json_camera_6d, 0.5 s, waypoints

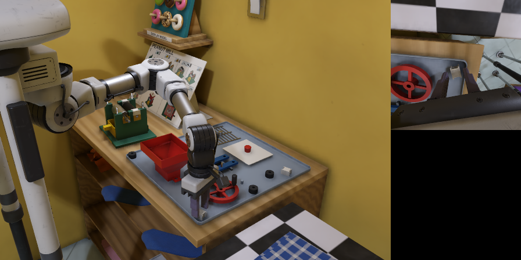R 13 219 1021, 0 89 45, -58 37 -73, 35. Base. Camera 693, 1 -89 -46
{"arm": {"position": [0.013, 0.219, 1.021], "rotation": [0.815, 0.267, -0.514, -0.579, 0.368, -0.727], "gripper": 0.035}, "base": [0.000, 0.000, 0.000]}

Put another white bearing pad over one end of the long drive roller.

{"arm": {"position": [0.013, 0.223, 1.023], "rotation": [0.810, 0.269, -0.521, -0.586, 0.367, -0.722], "gripper": 0.000}, "base": [0.000, 0.000, 0.000]}
